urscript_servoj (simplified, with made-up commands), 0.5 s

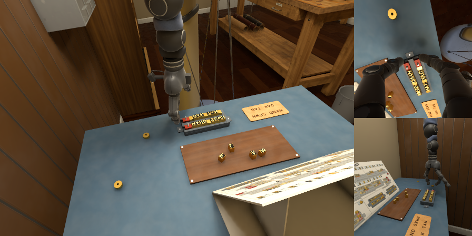R joints -4 112 -80 123 -6 -11 -6, 119 -717 82, -2 0 -100, -18 98 0, 88, tips 0 -35 180, 15 24 179, -15 125 156. Torso joints 885. Base. Camera 353 -1179 528, -34 65 -68, 92 38 -10
servoj([-0.0685, 1.9562, -1.3979, 2.1385, -0.1091, -0.1881, -0.1005])
rq_move(108)
set_thumb([0.000, -0.035, 0.180])
set_index([0.015, 0.024, 0.179])
set_middle([-0.015, 0.125, 0.156])
set_torso([0.885])
set_base([0.000, 0.000, 0.0000])

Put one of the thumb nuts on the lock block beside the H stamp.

servoj([-0.1123, 1.9466, -1.5921, 1.9966, 0.1351, -0.0521, -0.3523])
set_middle([-0.015, 0.127, 0.155])
set_base([0.000, 0.000, -0.0003])
